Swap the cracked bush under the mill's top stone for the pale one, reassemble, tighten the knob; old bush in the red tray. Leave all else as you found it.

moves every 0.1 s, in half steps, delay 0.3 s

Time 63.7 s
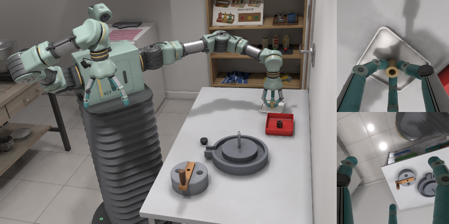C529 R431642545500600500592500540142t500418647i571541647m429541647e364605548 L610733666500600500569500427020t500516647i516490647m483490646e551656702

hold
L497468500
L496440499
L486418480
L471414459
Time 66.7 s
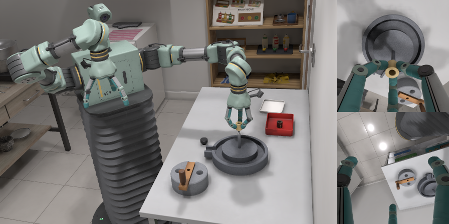C529 R431642545500600500592500540142t500418647i571541647m429541647e364605548 L549698567500600500569500427019t500516646i515490646m483491646e551647637

hold
L497500503
L497504503
L497508503
L499508501
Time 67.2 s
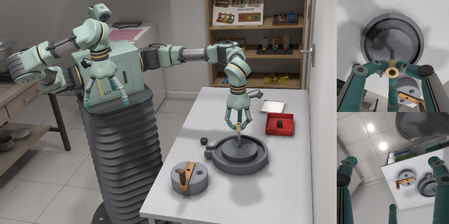C529 R431642545500600500592500540142t500418647i571541647m429541647e364605548 L549698566500600500569500427019t500516646i515490646m483491646e551647636

L499508501m519509489
L497508500
L496508501
L496508501
L497508503
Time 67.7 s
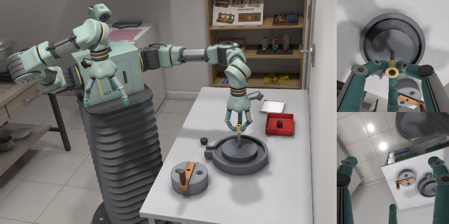C529 R431642545500600500592500540142t500418647i571541647m429541647e364605548 L549701566500600500569500427019t500516646i516490646m483490646e551648637

L497508503
hold
hold
L497498500
hold
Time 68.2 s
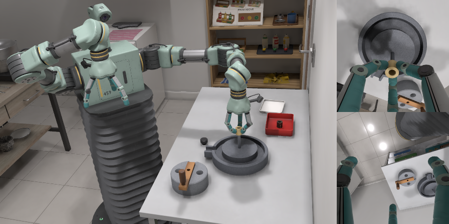C529 R431642545500600500592500540142t500418647i571541647m429541647e364605548 L549703566500600500569500427019t500516646i516490646m484490646e551650637

hold
L496516501
L496536501
L497552503
L497556503
L497554503
L496550501
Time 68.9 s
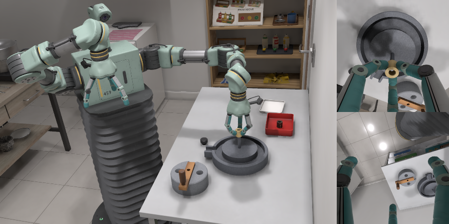C529 R431642545500600500592500540142t500418647i571541647m429541647e364605548 L549706566500600500569500427019t500516646i516491646m484490646e551652637

L496538501
L497526500
hold
hold
L497498503
